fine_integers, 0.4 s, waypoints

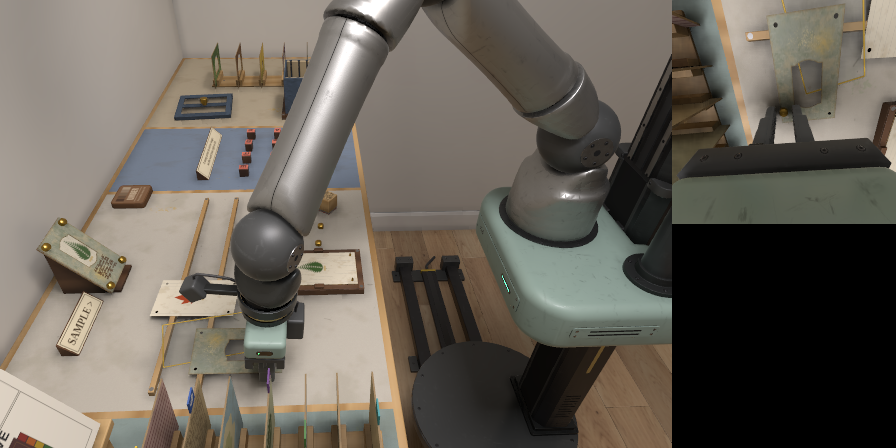R 517 254 18, 8 -3 -100, 0 -100 3, 22. Base. Camera 445 642 574, -4 -78 -63, -100 4 1
51730,25394,1804,31078,97,1274,2172,0,0,0

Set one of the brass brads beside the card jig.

51733,25439,1615,31075,94,1261,0,-1,18,0
